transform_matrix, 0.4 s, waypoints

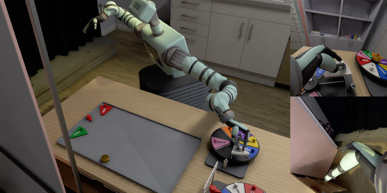R 470 -287 211, 61 68 -42, 58 -74 -34, 81, tips 13 -10 103, 18 89 104, 3 90 105. L 203 851 102, 45 66 -60, 82 -57 -2, 1, tips 16 -29 105, 16 -48 106, 5 -38 52. Base. Camera 824 1358 881, -33 -74 -59, -91 42 -2
right matrix: 0.539 0.584 0.606 0.470 0.037 -0.736 0.676 -0.287 0.841 -0.342 -0.418 0.211; gripper: 0.081; thumb: 0.013 -0.010 0.103; index: 0.018 0.089 0.104; middle: 0.003 0.090 0.105
left matrix: 0.359 0.818 0.449 0.203 0.483 -0.575 0.660 0.851 0.798 -0.020 -0.602 0.102; gripper: 0.001; thumb: 0.016 -0.029 0.105; index: 0.016 -0.048 0.106; middle: 0.005 -0.038 0.052
base: 0.000 0.000 0.000

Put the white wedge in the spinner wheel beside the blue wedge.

right matrix: 0.539 0.584 0.606 0.470 0.037 -0.736 0.676 -0.287 0.841 -0.343 -0.418 0.211
left matrix: 0.356 0.823 0.442 0.194 0.487 -0.567 0.664 0.854 0.798 -0.021 -0.603 0.085; thumb: 0.018 -0.043 0.100; index: 0.016 -0.033 0.100
